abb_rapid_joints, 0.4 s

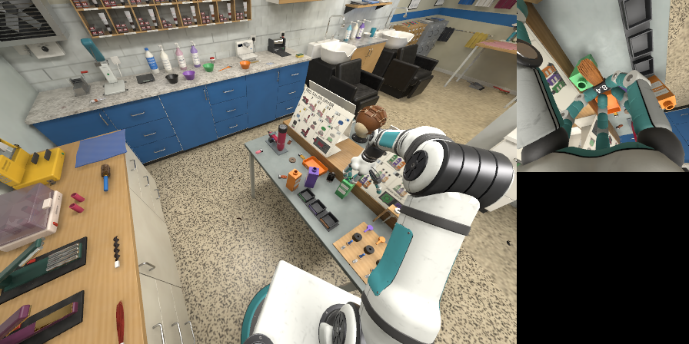R joints -1 39 85 2 55 -69, 677 20 234, 2 3 -100, 35 94 3, 93, tips 0 -119 127, 17 -3 144, 13 18 147, -14 18 146, -18 -3 144. Torso joints 762. Base. Head 25 50. Camera 13 220 904, 58 27 -77, 42 -91 0
MoveAbsJ [-1.1,39.0,84.7,1.8,55.2,-69.4], vmax, fine, tool0;
g_MoveTo 93.1;
Set_thumb [0.0,-118.6,127.1];
Set_index [16.9,-3.1,144.3];
Set_middle [13.4,18.1,146.8];
Set_ring [-13.6,18.1,146.3];
Set_little [-17.8,-3.3,144.0];
Set_torso [761.8];
Set_base [0.0,0.0,0.0];
Set_head [25.1,50.0];

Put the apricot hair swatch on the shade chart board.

MoveAbsJ [5.7,31.2,96.2,0.3,52.3,-77.3], vmax, fine, tool0;
Set_thumb [0.0,-118.6,127.4];
Set_index [3.2,-2.7,136.7];
Set_middle [13.4,17.9,146.8];
Set_ring [-13.5,17.8,146.2];
Set_little [-4.1,-2.2,136.5];
Set_base [0.0,-0.2,0.0];
